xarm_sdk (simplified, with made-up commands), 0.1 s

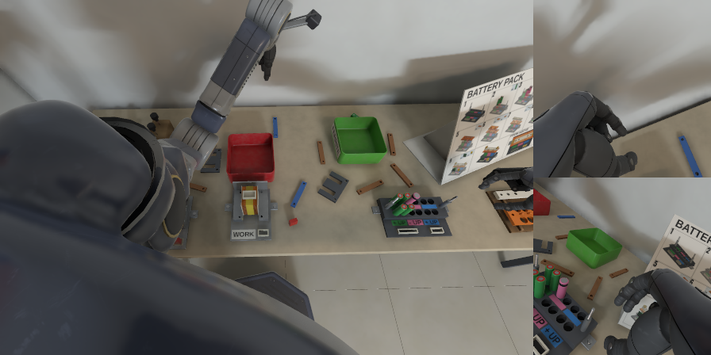R 614 -303 992, -8 33 -94, 55 80 23, 40, tips 15 19 125, 24 74 126, 6 74 125, -10 40 66, -21 39 60. L 576 365 1100, 1 0 -100, -69 -72 -1, 12, tips 15 -28 124, 15 -66 125, 7 -43 74, -10 -40 66, -21 -39 60. Base. Head 34 60. Camera 90 36 1527, 41 27 -87, 55 -83 0
right.set_servo_cartesian([614.2, -303.1, 992.4, 166.2, -14.2, 149.0])
right.set_gripper_position(351)
right.move_thumb(15.2, 19.5, 124.6)
right.move_index(23.7, 74.4, 125.7)
right.move_middle(5.9, 73.9, 125.3)
right.move_ring(-9.6, 39.9, 66.4)
right.move_little(-21.4, 39.1, 60.1)
left.set_servo_cartesian([576.1, 365.4, 1099.9, -179.7, -0.1, -43.9])
left.set_gripper_position(105)
left.move_thumb(14.9, -27.8, 124.4)
left.move_index(14.9, -66.2, 125.1)
left.move_middle(6.5, -43.1, 73.9)
left.move_ring(-9.6, -40.3, 65.6)
left.move_little(-21.2, -38.7, 59.5)
base.move(0.0, 0.0, 0.0)
head.move(33.6, 60.5)

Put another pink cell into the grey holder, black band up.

right.set_servo_cartesian([614.2, -302.9, 992.3, 166.3, -14.1, 149.0])
right.set_gripper_position(350)
right.move_thumb(15.3, 19.2, 124.6)
right.move_index(23.8, 73.8, 125.7)
right.move_middle(5.9, 74.1, 125.4)
right.move_ring(-9.6, 39.9, 66.5)
right.move_little(-20.6, 38.9, 59.7)
left.set_servo_cartesian([558.6, 415.2, 1101.3, -179.7, -0.1, -41.9])
left.set_gripper_position(117)
left.move_thumb(14.9, -26.8, 124.4)
left.move_index(14.9, -67.1, 125.0)
left.move_middle(6.4, -43.2, 74.1)
left.move_ring(-9.6, -40.4, 65.4)
left.move_little(-21.0, -38.7, 59.5)
base.move(-0.1, 0.1, 0.0)
